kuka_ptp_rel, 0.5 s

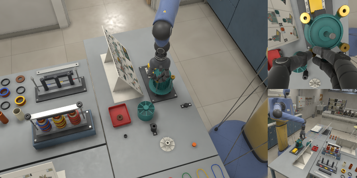R joints 94 49 -114 111 -69 -5 -16, 675 -299 200, 0 1 -100, -97 23 1, 0, tips 0 -11 176, 15 10 178, -15 11 178. Torso joints 899. Base. Camera 1033 484 1357, -15 -54 -83, -96 27 0

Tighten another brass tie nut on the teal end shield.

PTP_REL {A1 -1.38, A2 0.09, A3 1.94, A4 -0.35, A5 -1.40, A6 -0.28, A7 50.55}
SET_torso({t1 1.4})
